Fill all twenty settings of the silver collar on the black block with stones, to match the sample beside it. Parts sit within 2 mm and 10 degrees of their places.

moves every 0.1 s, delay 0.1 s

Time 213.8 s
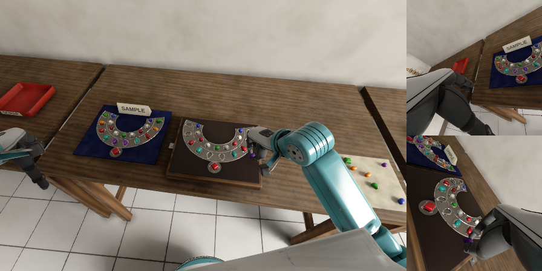C553 R531627328500600501453499588003t515534625i515560626m506544572e584607256 L407598303499600501553502415096t515512623i521394624m504394625e368555230 E488553

R444501514500466501500
R453503512500467501500
R465505509500469501500
R478507506500475501500
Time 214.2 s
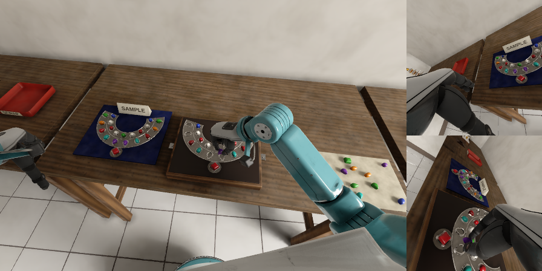C553 R510628332499600501417499555003t515534625i515560626m506544572e578603273 L407598303499600501553502415096t515512623i521394624m504394625e368555230 E488553

R488508505500482501500
R496506503500491500500
R500502502500497500500
hold
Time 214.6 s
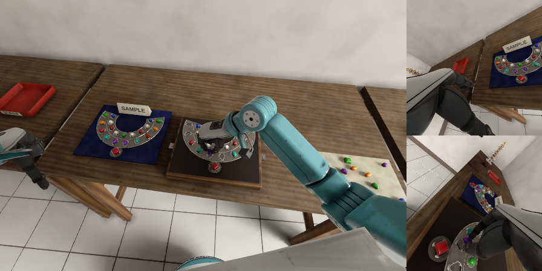C553 R505631333499600501407498536003t515534625i515560626m506544572e576602277 L407598303499600501553502415096t515512623i521394624m504394625e368555230 E488553

hold
R500500500
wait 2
R500504500
R501508500
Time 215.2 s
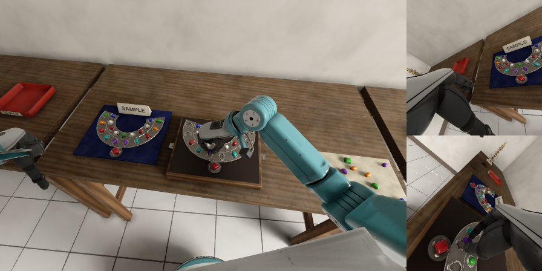C553 R505631334498600501407498536003t515534625i515560626m506544572e576602277 L407598303499600501553502415096t515512623i521394624m504394625e368555230 E488553

R501509499
R501508499
R500506499
R500505500
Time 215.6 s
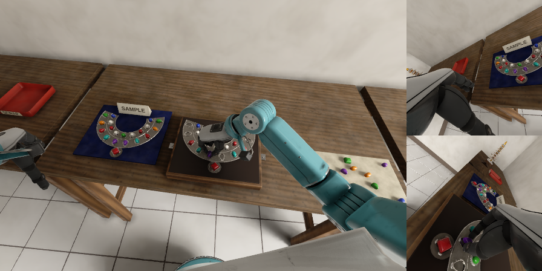C553 R505634333498600501407498536003t515534625i515560626m506544572e577602276 L407598303499600501553502415096t515512623i521394624m504394625e368555230 E488553

R500504500
R500503500
hold
hold
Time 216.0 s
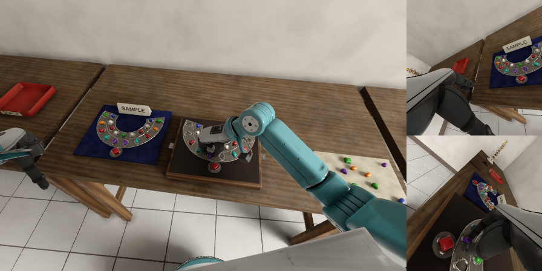C553 R505635333498600501407498536003t515534625i516560626m506544572e577602276 L407598303499600501553502415096t515512623i521394624m504394625e368555230 E488553

Rt500501500i500499500
R500500500t501500500i500500501
Rt500499500i500501500
Rt500498500i500502500
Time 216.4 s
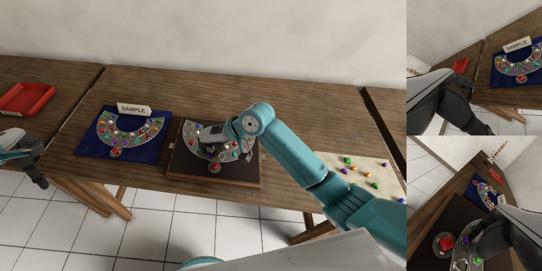C553 R505635333498600501407498536004t515533625i515561627m506544572e577602276 L407598303499600501553502415096t515512623i521394624m504394625e368555230 E488553

R500496500t500497500i500502499
R501492500t500497500i499503500
R505485500500499500500t500495500i499504500m500500501
R511481498500497500500t500497500e507496504
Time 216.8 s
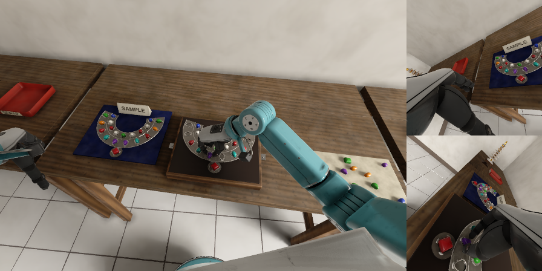C553 R505633333498600501407498536008t515530625i515563626m506544572e577602277 L407598303499600501553502415096t515512623i521394624m504394625e368555230 E488553

R526477495500494500500i500502499m500500502e519494501
R540477492500493500500t500500499e531490497
R550481491499493500500e539487492
R553486490499492500500e540485488
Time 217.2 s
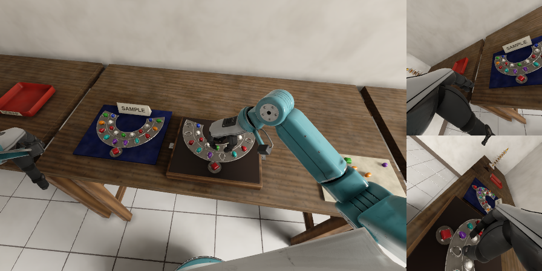C553 R518624331498600501404498528011t515528625i515564625m506544574e589598275 L407598303499600501553502415096t515512623i521394624m504394625e368555229 E488553

R554489490499492500500
R555491490500492499500
R556493489500493499500
R555494489499493500500
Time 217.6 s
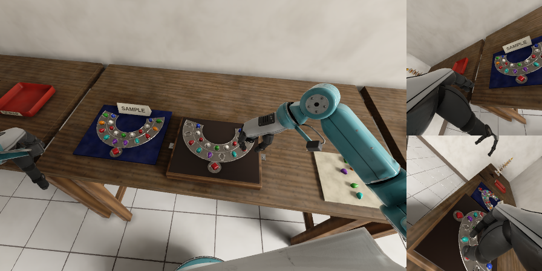C553 R540619327498600501401498517011t515528624i515565625m506544574e605590268 L407598303499600501553502415096t515512623i521394624m504394625e368555229 E488553

R555495490499492500500e528481480
R555497490499492500500e524482481
R555498490500492499500e521483481
R556500490500493499500
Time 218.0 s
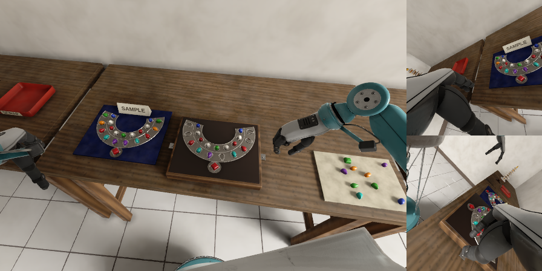C553 R563617322498600500400498506011t515528624i515565625m506544574e616583259 L407598303499600501553502415096t515512623i521394624m504394625e368555229 E488553

R556502490499493499500
R555503490499492499500
R555505490499492499500
R555506490500493499500
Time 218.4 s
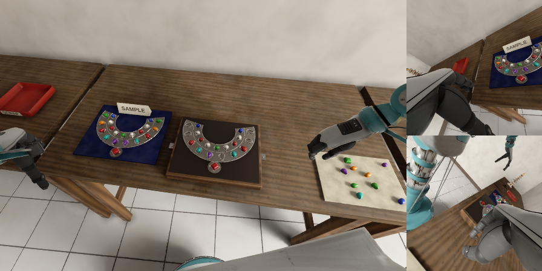C553 R586618318498600500400498495011t515528624i515565625m506544574e622577253 L407598303499600502553502415096t515512623i521394624m504394625e368555229 E488553

R556508489500493499500
R555510489499492499500
R555512489499492499500e511479505
R555513490499493499500e510478507
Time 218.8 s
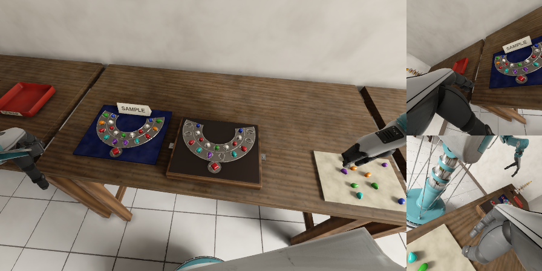C553 R609621314498600500401498484011t515528624i515565625m506544574e625571252 L407598303499600502553502415096t515512623i521394624m504394625e368555230 E488553

R553517490500493499500e505485512
R549521491500493499500
R535522494500495499500
R520520496499496499500
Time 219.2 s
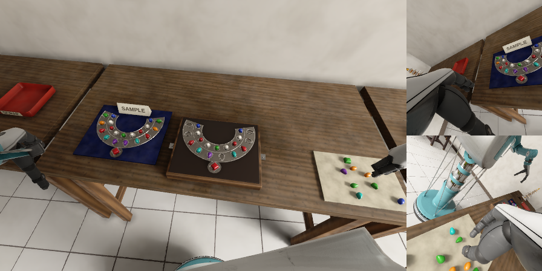C553 R630628310497600500403498475011t515528624i515565625m506544574e626567259 L407598303499600502553502415096t515512623i521394624m504394625e368555230 E488553

R508513498
R503506499
hold
hold
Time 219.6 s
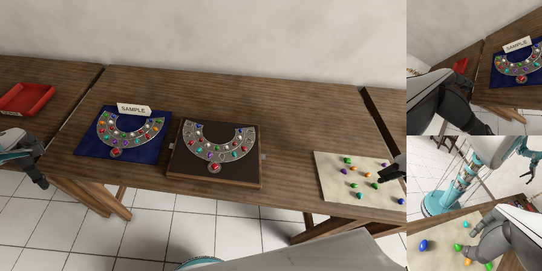C553 R633633309498600500404498472011t515528624i515565625m506544574e625568261 L407598303499600501553502415096t515512623i521394624m504394625e368555230 E488553

hold
R500508501500501499500
R499517502
R499520502500502500500
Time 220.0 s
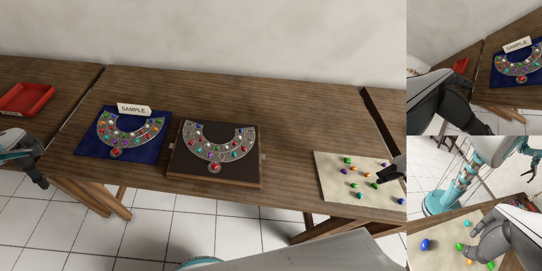C553 R633636309499600499404499473011t515528624i515565625m506544574e624570262 L407598303499600501553502415096t515512623i521394624m504394625e368555230 E488553

R500517502
R500513501
R500509500
R500507500
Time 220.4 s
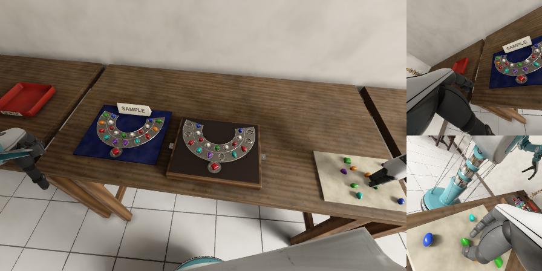C553 R633642310499600499403498474011t515528624i515565625m506544574e621572265 L407598303499600501553502415096t515512623i521394624m504394625e368555230 E488553

R500505500
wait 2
Rt500502500i500499500
Rt500504500i500496500
hold
